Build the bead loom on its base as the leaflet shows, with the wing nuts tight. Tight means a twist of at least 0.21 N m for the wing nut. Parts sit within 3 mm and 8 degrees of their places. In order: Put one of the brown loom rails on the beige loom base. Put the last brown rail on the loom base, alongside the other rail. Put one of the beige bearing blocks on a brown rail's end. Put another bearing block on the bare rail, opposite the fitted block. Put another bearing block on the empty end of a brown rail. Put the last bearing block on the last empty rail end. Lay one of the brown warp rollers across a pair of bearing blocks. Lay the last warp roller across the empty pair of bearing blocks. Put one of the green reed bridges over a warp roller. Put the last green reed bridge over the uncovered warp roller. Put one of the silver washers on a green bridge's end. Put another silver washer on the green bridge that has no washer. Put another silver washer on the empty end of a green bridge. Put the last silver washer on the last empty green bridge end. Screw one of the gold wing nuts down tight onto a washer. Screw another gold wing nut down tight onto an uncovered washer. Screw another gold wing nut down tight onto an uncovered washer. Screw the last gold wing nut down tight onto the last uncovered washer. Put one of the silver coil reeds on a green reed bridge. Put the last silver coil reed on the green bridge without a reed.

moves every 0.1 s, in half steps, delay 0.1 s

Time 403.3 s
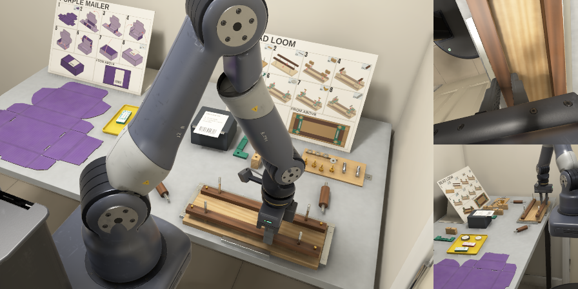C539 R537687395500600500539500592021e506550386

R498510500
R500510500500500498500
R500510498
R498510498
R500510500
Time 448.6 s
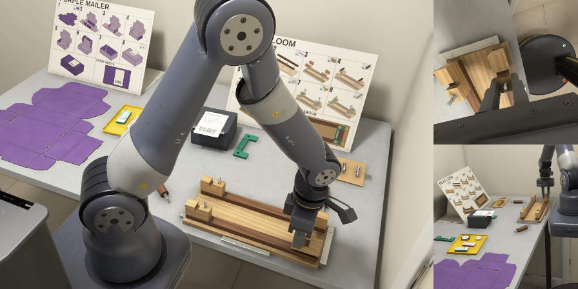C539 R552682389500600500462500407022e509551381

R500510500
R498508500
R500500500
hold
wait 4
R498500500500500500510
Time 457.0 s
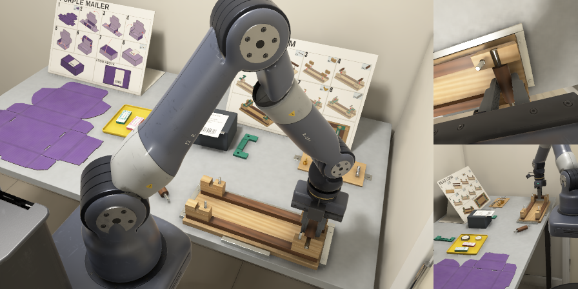C539 R561684397500600500592500462023e514556385

hold
hold
R498500500500500500511
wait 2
R500498500
hold
R500480500
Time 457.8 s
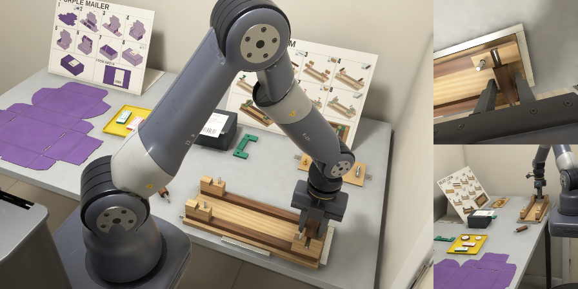C539 R561684397500600500592500462034e514556385

R498458500
R484442505500498500500
R465438515500492500506
R434456530500484500500
R403482543500478500500
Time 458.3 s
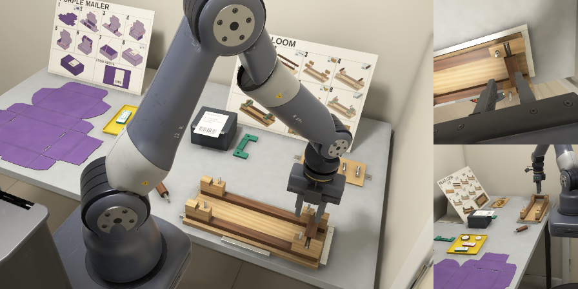C539 R556671400500600500594500466039e505549384

R388498550500474500500
R386500552500472500500
R388500552500468502500
R386500552500466502500
R386500552502464502500
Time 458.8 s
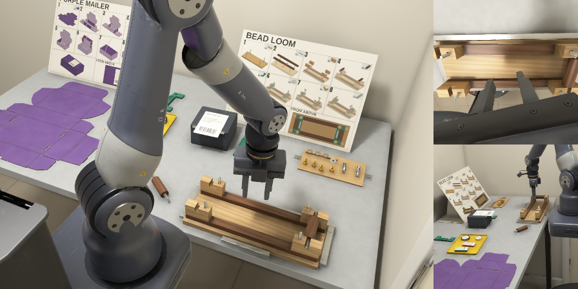C539 R526671414500600500600500492040e488542388

R384500553502464502500
R386500552500464502500
R386500552500464502500
R388500552502466502500
R388502554502468502500
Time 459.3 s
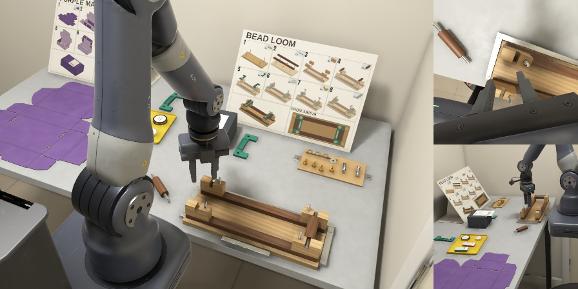C539 R495671428500600499597500525040e473539391

R396512550500472502500
R404524545500474502500
R427538535502480502500
R452548524502486502500
R475546514500490502500
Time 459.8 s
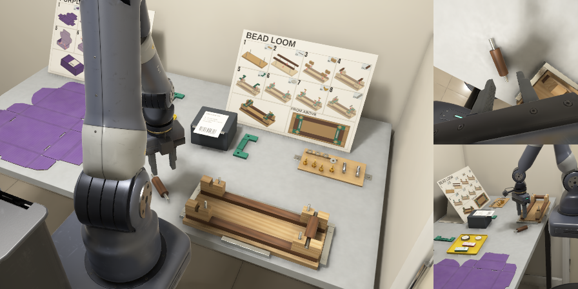C539 R470677440501600500588499547040e465541402

R490536505500494502500
R498522500
hold
hold
hold
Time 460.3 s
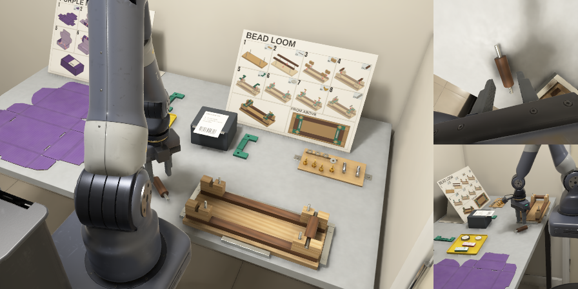C539 R468684441500600500586500550040e464546412

R500518498
R498538498
R496542498500502500500
R498538500
R500528500
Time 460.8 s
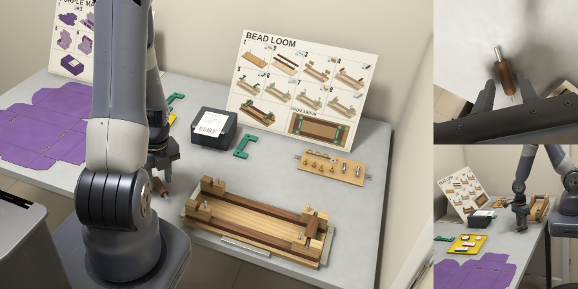C539 R467691441500600500587500549040e465550419

R500520498
hold
R502502498500500500460
hold
hold
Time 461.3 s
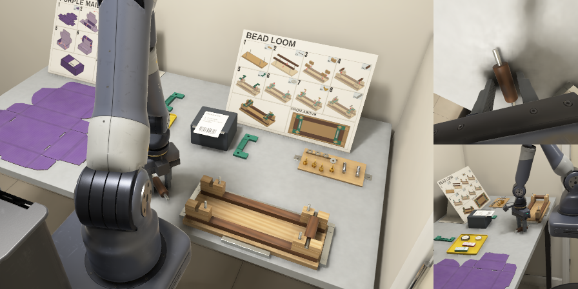C539 R467695441500600500587500549035e465553424

hold
hold
hold
R500496500
R500478500500504500500
R504456498500510500500
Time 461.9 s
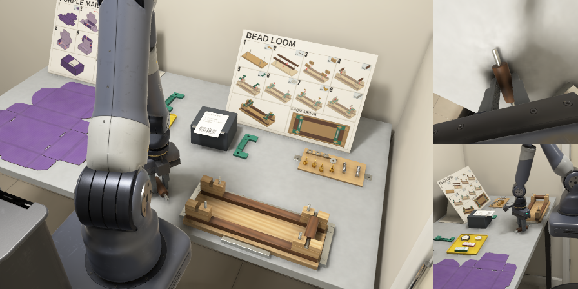C539 R467695441500600500587500549023e465553424

R517434488500524500500
R534426479500542500500
R561434464500560500500
R584448452500572500500
R592468448500570500500
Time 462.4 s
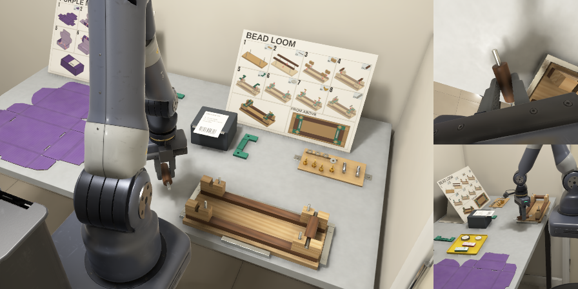C539 R475679437500600500598500520023e467542404

R588484450498564498500
R576496457498550498500
R563504466500536498500
R542514476500522498500
R523520488498514498500
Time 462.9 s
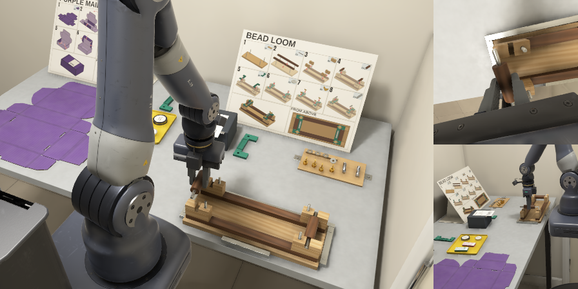C539 R496674425499600501595501467023e475540393

R510514495
hold
hold
R500502500
R500506500
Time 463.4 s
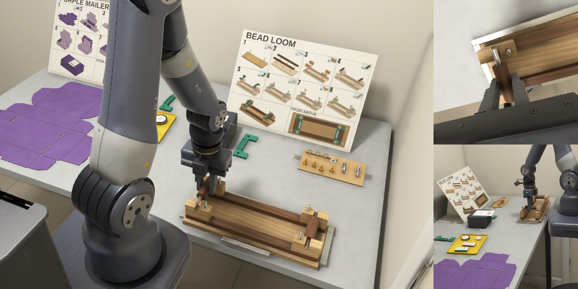C539 R499677423500600500592500462023e478541395

R498508500
R498510498
R498510498
R500510500
R500512500
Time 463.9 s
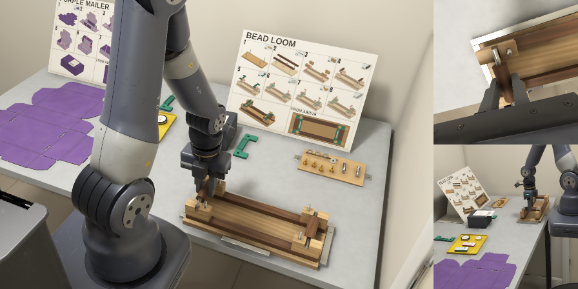C539 R499680423500600500592500462023e480543398

R500512500
R500510500
R500510500
R500510498
R500510498
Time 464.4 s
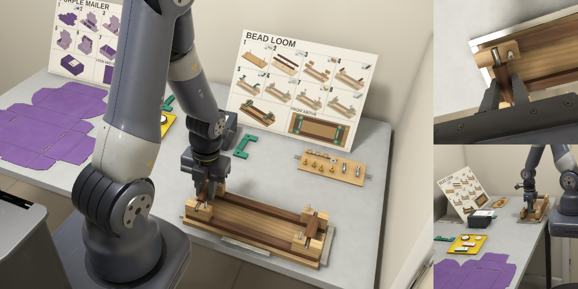C539 R499683423500600500592500462023e482544401

R500510500
hold
R500500500
hold
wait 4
R500500500500500500511
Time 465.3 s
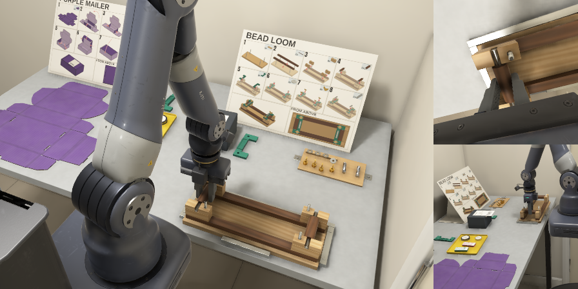C539 R499684423500600500592500462023e483545402

hold
hold
hold
R502488498502500500500
R502466498504500500500
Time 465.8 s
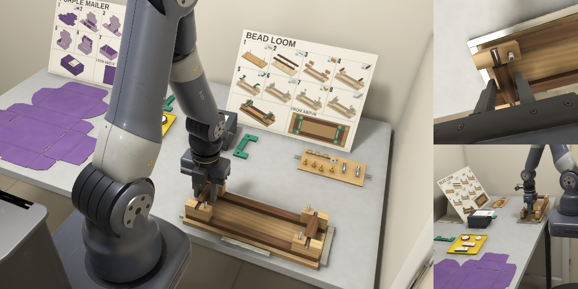C539 R499684423500600500592500462034e483545402

R499446506504500500500
R494432523504500498500
R487440551504500498500
R476470587504500498500
R470494615
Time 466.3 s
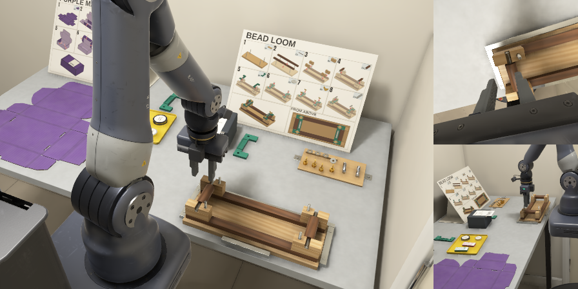C539 R497669431502600504592500462034e473539391

R467500623504500500500
R467500623506502499500
R467500623
R467502623504500500500
R467502623506500499500
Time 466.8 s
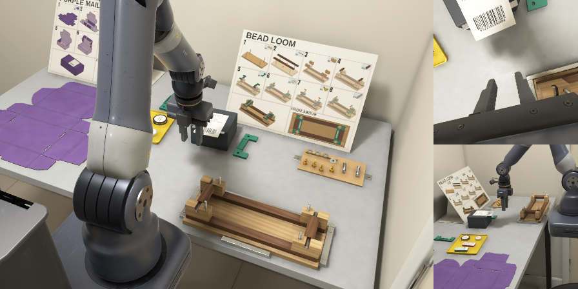C539 R488669465503600506592500461034e471544408

R467500621506502499500
R467500621506502497500
R467500623506500497500
R469500621506500499500
R469500621506500499500
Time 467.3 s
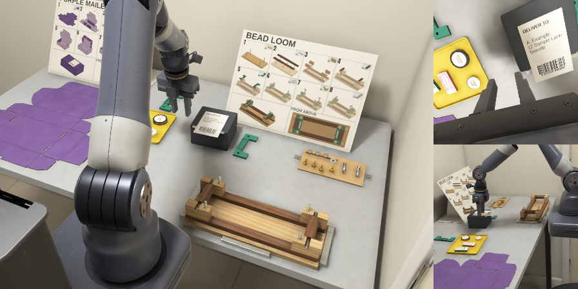C539 R477669502505599511592500460034e467558430

R467500621
R467500619506502497500
R469502619
R470510615506500499500
R471526605506500499500
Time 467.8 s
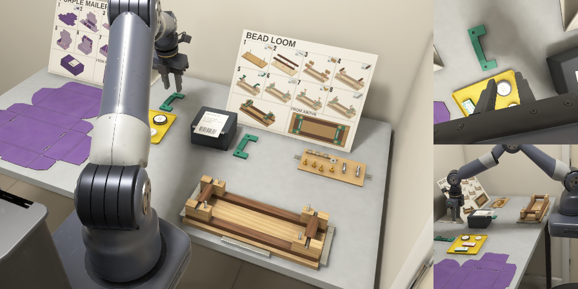C539 R469670532507599513591499459034e463574445

R478540584506500497500
R487550555506500497500
R495550531506500499500
R499542512506500499500
R500528504
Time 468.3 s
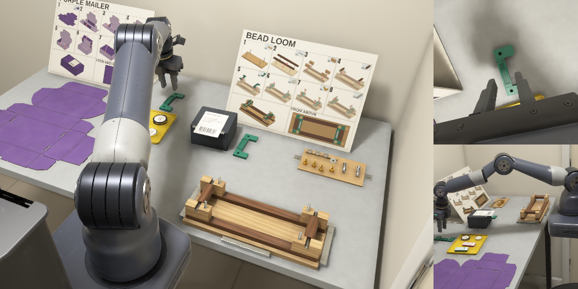C539 R464683550508598518591500459034e460599458

hold
R502500498502500500500
hold
hold
R498514498
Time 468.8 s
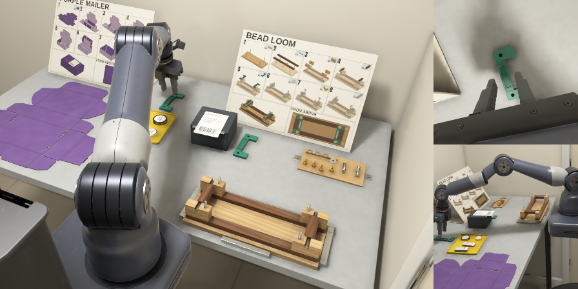C539 R464685550508598519591500459034e460600458

R494532499
R494540499
R496536498
R500526498
R500516498
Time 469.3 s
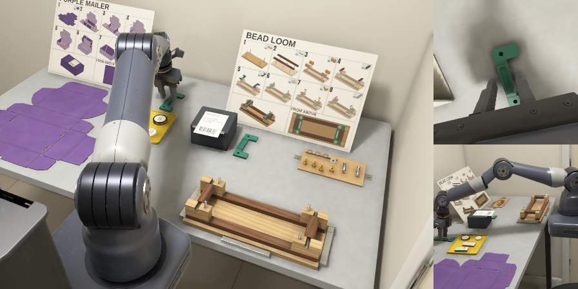C539 R463693550508598519591500459034e459604460

R502508498
R502500498500500500466
hold
hold
R500498498
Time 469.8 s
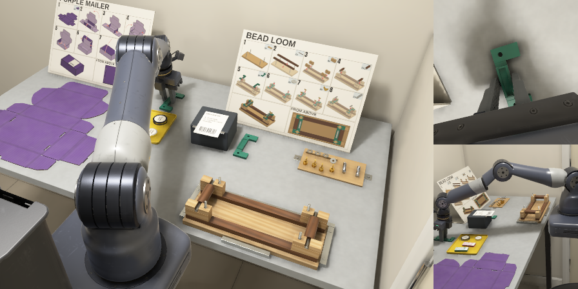C539 R463695550508598519591500459020e459606460

hold
hold
R500494496
R502474496
R504448496
R511422485
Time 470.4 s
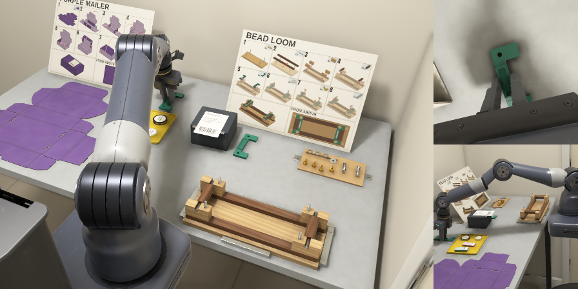C539 R463693550508598519591500459018e459604460

R519408470
R535408445
R549420423500498500500
R560440406
R565460396
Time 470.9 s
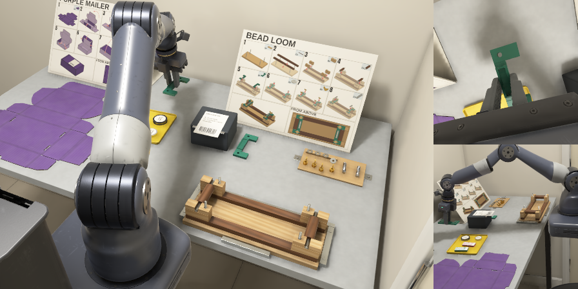C539 R470671539508598520592500460018e463580450

R569476391
R569486391
R569494391
R569498391
R569500391
